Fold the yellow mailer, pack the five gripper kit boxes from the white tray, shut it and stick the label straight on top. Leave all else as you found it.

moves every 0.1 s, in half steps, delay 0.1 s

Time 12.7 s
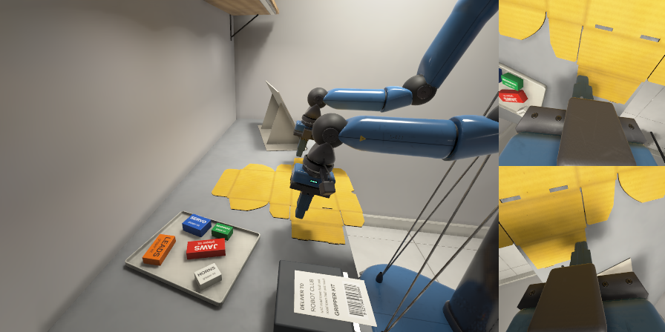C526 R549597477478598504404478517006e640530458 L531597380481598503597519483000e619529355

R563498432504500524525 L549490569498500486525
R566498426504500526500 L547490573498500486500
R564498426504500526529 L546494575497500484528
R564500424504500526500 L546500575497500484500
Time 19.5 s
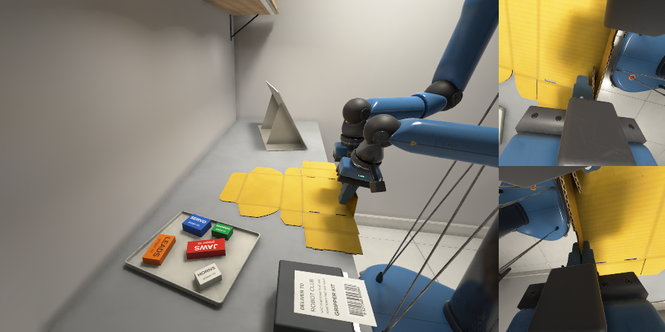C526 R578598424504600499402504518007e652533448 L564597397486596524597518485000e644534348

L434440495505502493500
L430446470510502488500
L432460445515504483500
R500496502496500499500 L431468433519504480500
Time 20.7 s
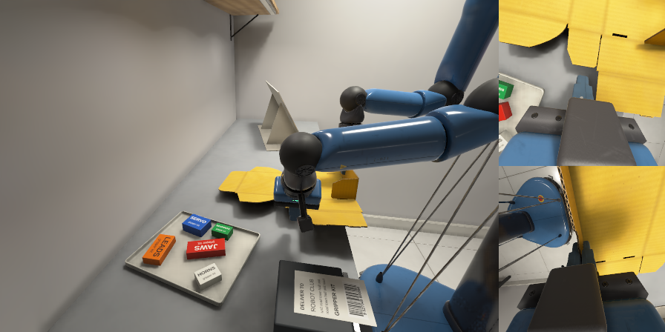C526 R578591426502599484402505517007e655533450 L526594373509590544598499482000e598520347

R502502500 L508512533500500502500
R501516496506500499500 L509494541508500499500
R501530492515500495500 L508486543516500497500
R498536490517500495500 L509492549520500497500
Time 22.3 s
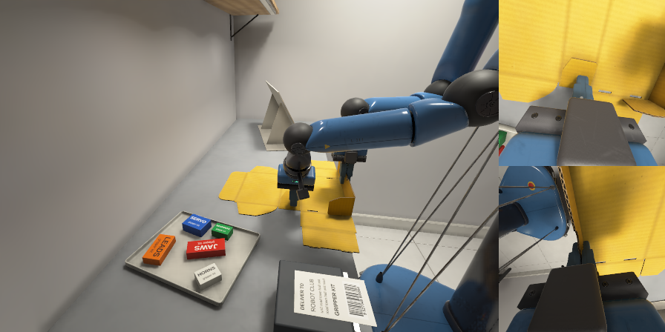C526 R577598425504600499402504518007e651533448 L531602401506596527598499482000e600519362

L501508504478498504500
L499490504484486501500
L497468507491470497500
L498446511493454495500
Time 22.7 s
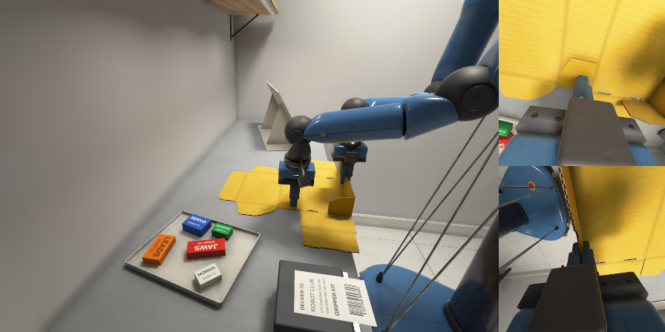C526 R577598425504600499402504518007e651533448 L532602402503600509599499487000e600518366

L498436511491442493500
L495446505491436493500
L491460495491434493500
L488470490490432492500
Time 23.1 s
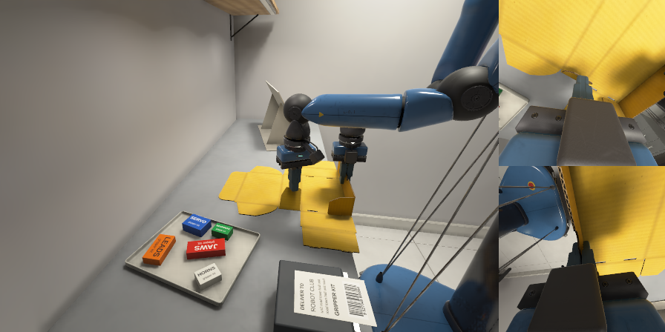C526 R577598425504600499402504518007e651533448 L531590403503600504596496528000e600518368

L488478488490432492510
L489482486488434492507
L489488484488434492520
L488500480490434492500
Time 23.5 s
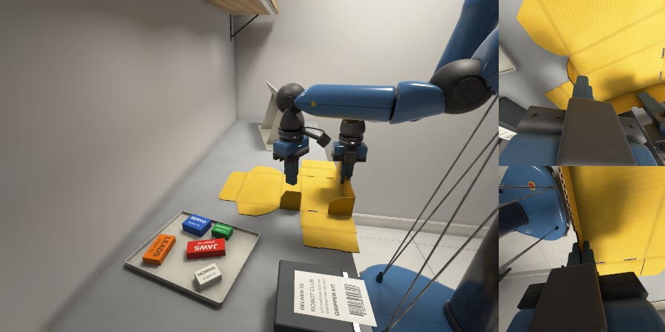C526 R577598425504600499402504518007e651533448 L528585401508600499569495572000e596515369

L488510476491436493526
L488512478491444495500
L491510483493458495500
L494504491497476496500
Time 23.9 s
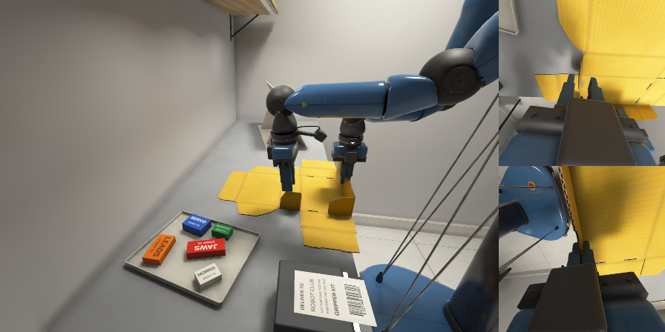C526 R577598425504600499402504518007e651533448 L526586396514599497528499596030e590511369

hold
L500500500
hold
L500504500
L501514504
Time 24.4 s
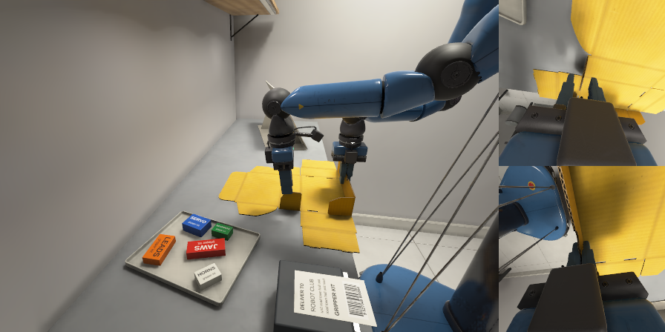C526 R577598425504600499402504518007e651533448 L525587395516599498517499598030e588509368

L499526508500502500497
L499540508
L501546508
L505542505
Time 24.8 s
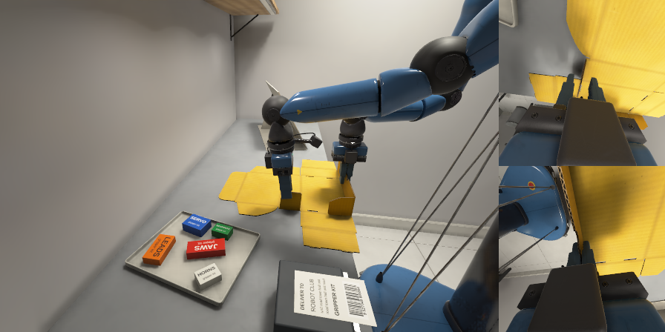C526 R577598425504600499402504518007e651533448 L525592396516599498518499598030e585506370

L505532503500500502473
L502518502
hold
hold
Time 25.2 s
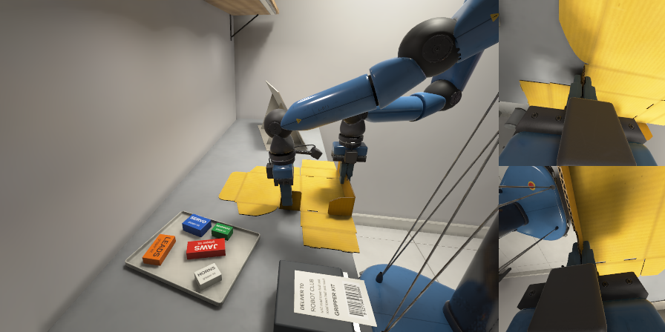C526 R577598425504600499402504518007e651533448 L526599397515599498518499598006e580499373

hold
L496504501501500506500
L500500500502500512500
L502498500503500516500
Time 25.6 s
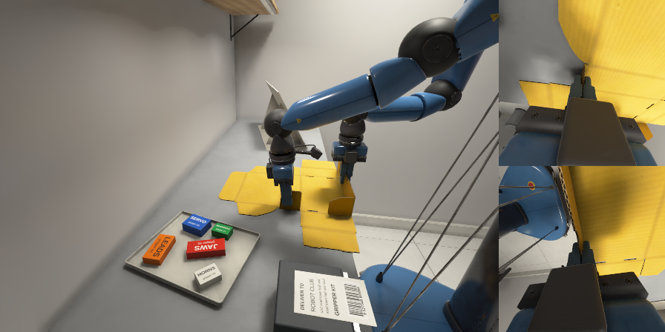C526 R577598425504600499402504518007e651533448 L526599397515599498519499598006e582501372

L504496499503500518500
L506496499504500522500
L508494499505500530500
L510492498506500535500
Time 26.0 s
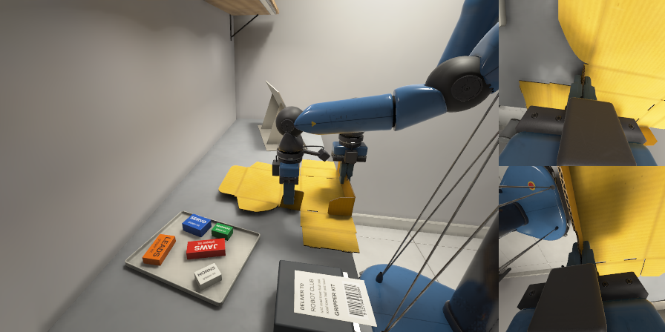C526 R577598425504600499402504518007e651533448 L527598397502600500519499598006e597516367

L512492498507500539500
L514492498507500539500
L514494498507500539500
L514496498509500539500
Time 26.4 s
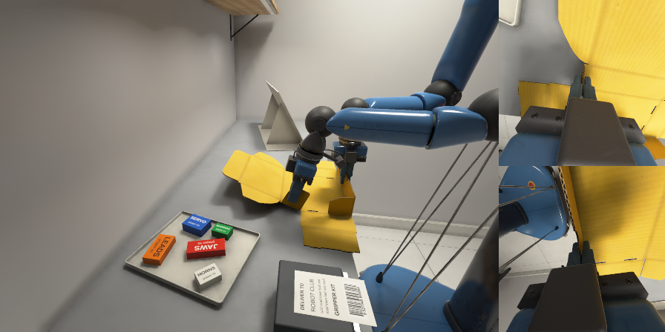C526 R577598425504600499402504518007e651533448 L529596396475597505518500598006e616528360

L516496497508502537500
L520500497507500537500
L524502496507500537500
L531508493506500535500
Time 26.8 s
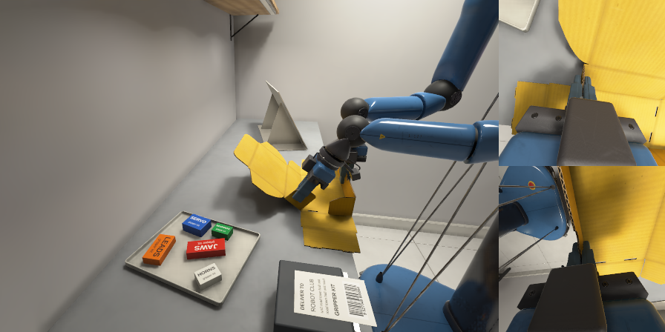C526 R577598425504600499402504518007e651533448 L532594396447585510518500598006e634533353

L539516491506500533500
L541522491505502532500
L535528492503502528500
R498504498 L526528496503502518510
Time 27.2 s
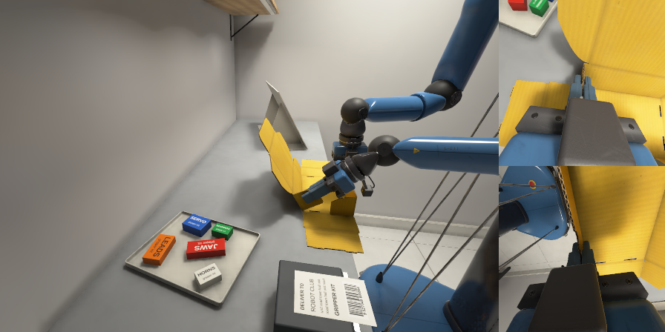C526 R578598425505600499402505517007e651533448 L539594394423561515518499598007e650534345

L516520497501502504500
L508504497496500487521
L508480497493500471500
L508456501493502463512
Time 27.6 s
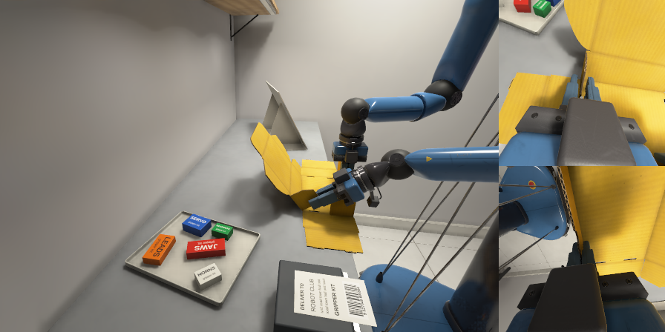C526 R577598425505600499402505518007e651533448 L542596393421559515518500598025e651534344

L508456501485518462500
L506462499476542466507
L500470500473558474500
L498478498473564482507
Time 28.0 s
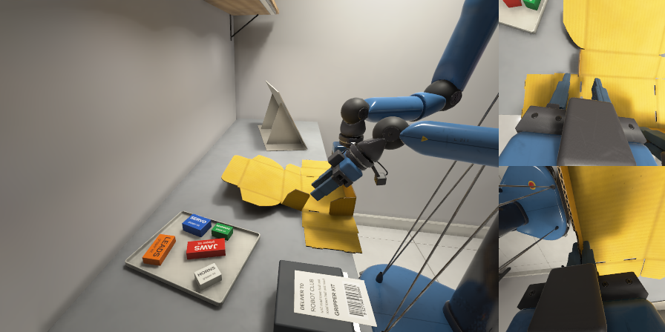C526 R577598425504600499402505518007e651533448 L544587393441579517533505594044e648534346

L496482499473568486500
L498486498473568486508
L498486498471568487500
L496486499471568487509
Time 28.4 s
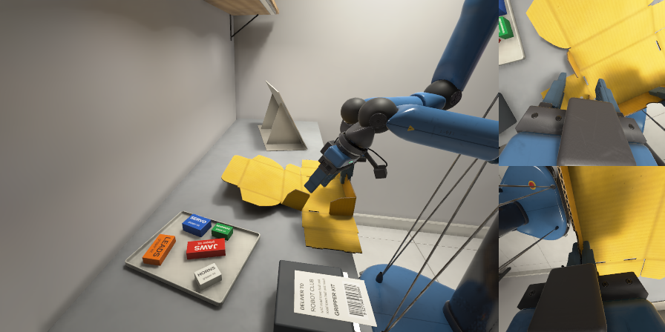C526 R577598425505600499402505518007e651533448 L543583393462589524576515564059e640534349

L484490501471566483500
L470500503468564479509
L459508507468560477500
L453514508465558476500
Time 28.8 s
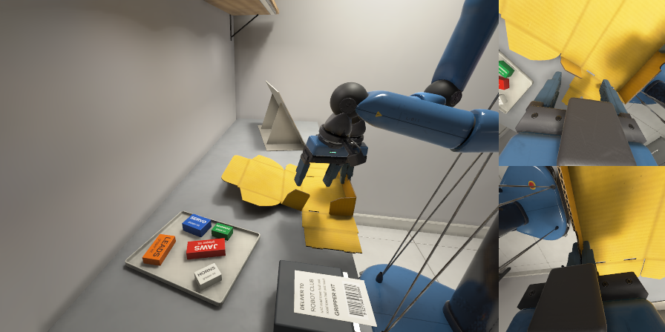C526 R577598425504600499402505518007e651533448 L540581393485597516598513514077e623530355

L463530507473544482500
L480554503488520492500
L506552497498506498500
L529526493
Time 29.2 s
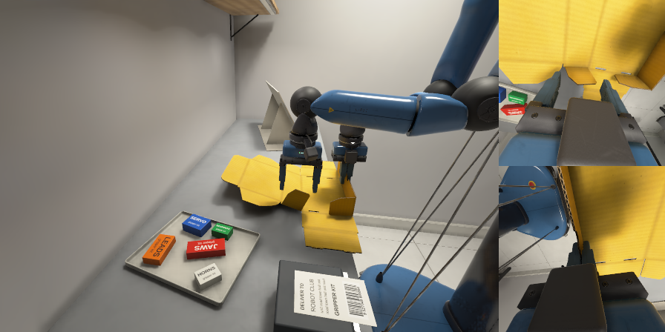C526 R577598425505600499402505518007e651533448 L532589395501600500598499482077e605522364

L541504493
L543490492500498500497
L545488492
L549492489
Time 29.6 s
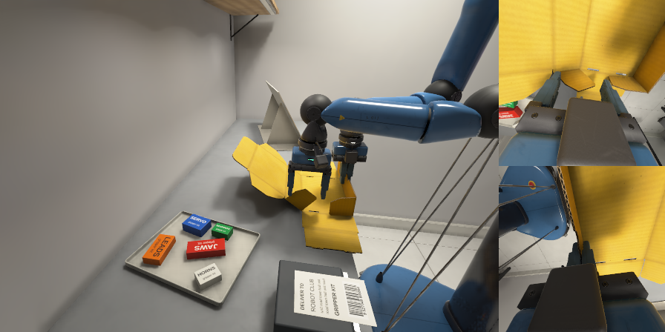C526 R577598425505600499402505517007e651533448 L539590394500600500598500481077e612526361

L549502489499500496493
L545512492499500496491
L538518497
L529520505
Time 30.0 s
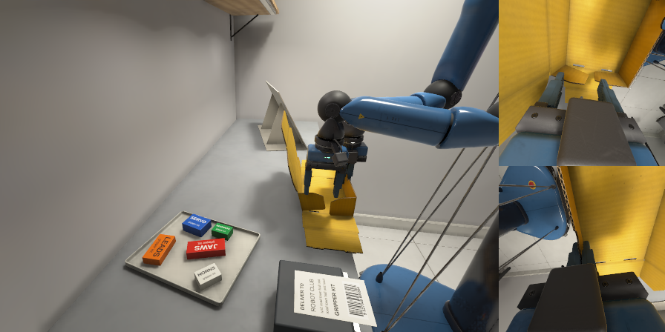C526 R577598425505600499402505517007e651533448 L548589392499600500598501481066e622530358

L520524509
L512530510
L507530507
hold
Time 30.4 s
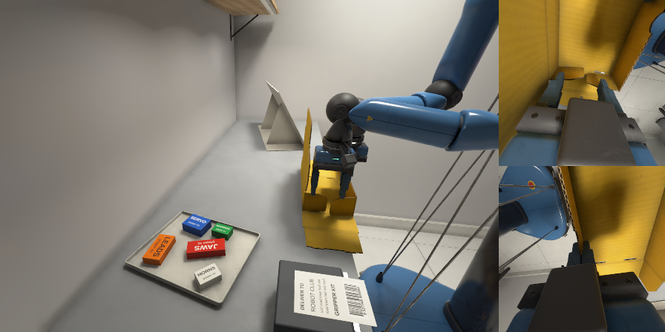C526 R578598425504600499402504517007e651533448 L552590393498600500598502482065e624530358

hold
hold
hold
R498504500500500498517
hold
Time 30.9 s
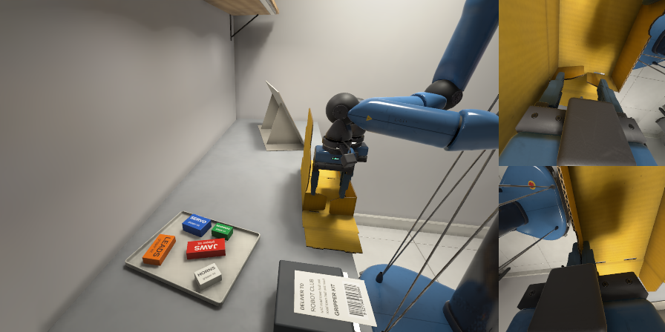C526 R578598425504600499402504517007e651533448 L552590393498600500598502482065e624530358

hold
hold
hold
hold
R496492501
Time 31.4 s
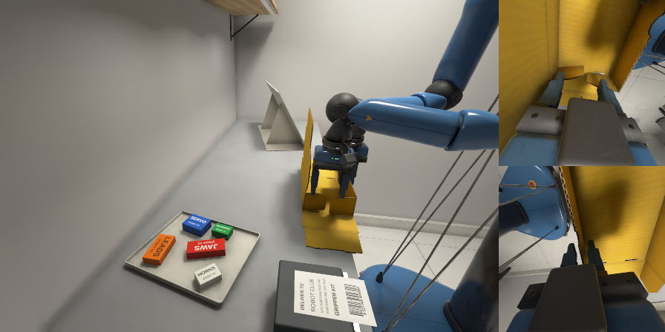C526 R578599425505600499402505517024e651533448 L552590393498600500598502482065e624530358

R496474501
R499456508498502502496
R506440523497500507500
R518442544494500511487
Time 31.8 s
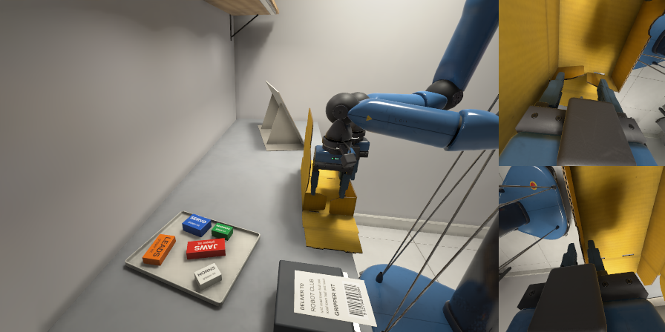C526 R578593425504600499402504518024e652533448 L552590393498600500598502482065e624530358

R528466568487500519500
R537488585484500523482
R540498590484500525500
R534516579488500522495
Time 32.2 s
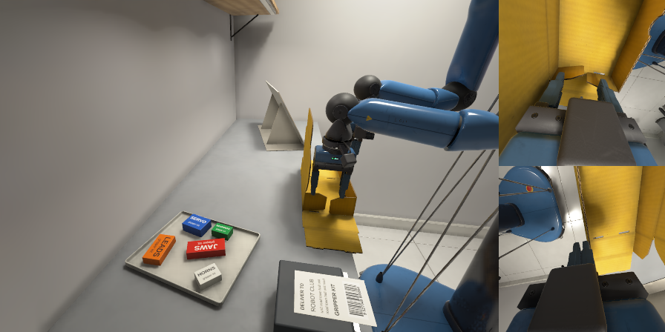C526 R585584439490599490402492518002e669534453 L552590393498600500598502482065e624530358

R515554552493500516500
R489576530497500507500
R464562525498500502500
R445534520
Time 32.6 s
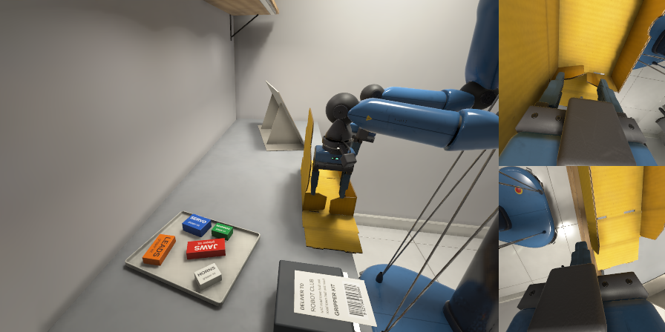C526 R589593451478596483404481519000e680533451 L552590394498600500598502482065e624530358

R434514507
R431504488
R437500466
R451500450
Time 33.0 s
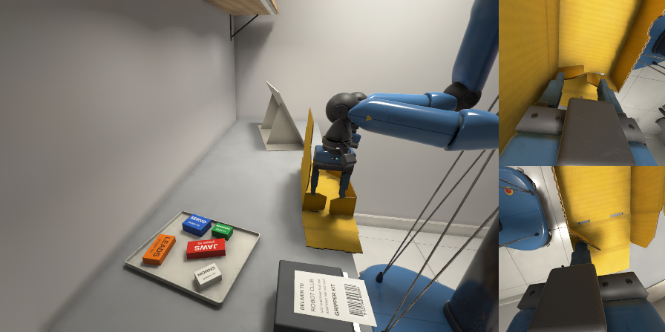C526 R576598452478596482404481519000e668534452 L552590394498600500598502482065e624530358

R471502436
R491502435
R509502446
R516502463
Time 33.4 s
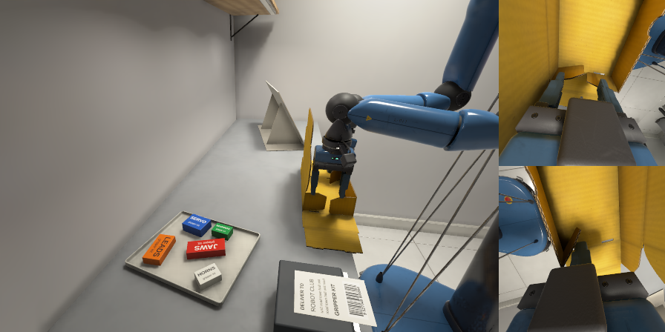C526 R570598438478596483404481519000e663534452 L552590394498600500598502482065e624530358

R509502482
R498494498
R491476506
R482454515498500500500
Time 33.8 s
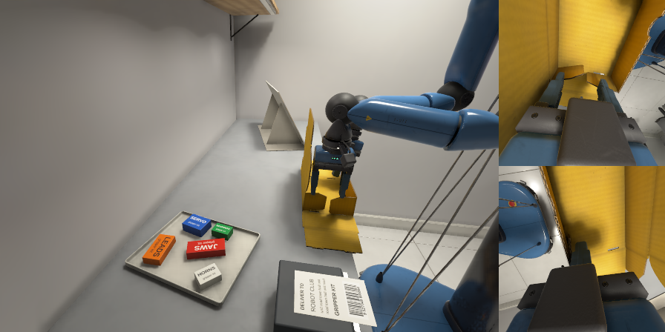C526 R572597434477596483404481519000e664534452 L553590394498600500598502481065e624530358

R474438535490500502500
R469444556479498506500
R469474577467496510500
R469500591458496513500
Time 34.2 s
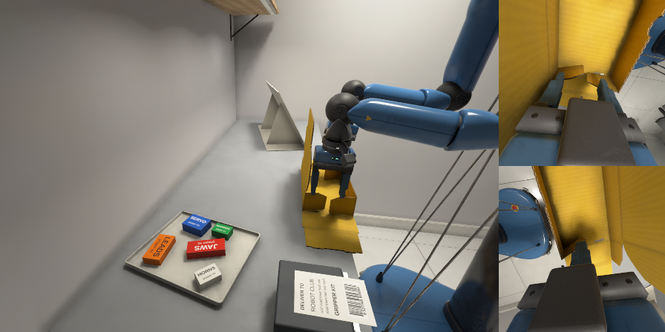C526 R568585442475594475404480520000e662534453 L552590394498600500598502481065e624530358

R466510595456496516500
R456512585462498515500
R435510560475500508500
R419510534489500504500
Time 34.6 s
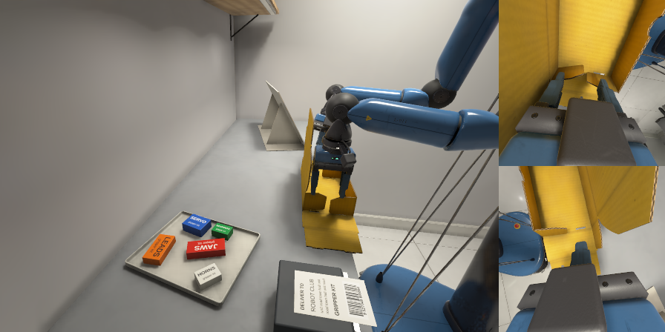C526 R561586461466578447406476524000e652533459 L552590394498600500598502481065e624530358

R410510518
R419520502498500498500
R441540476490498500500
R473550462486498500500
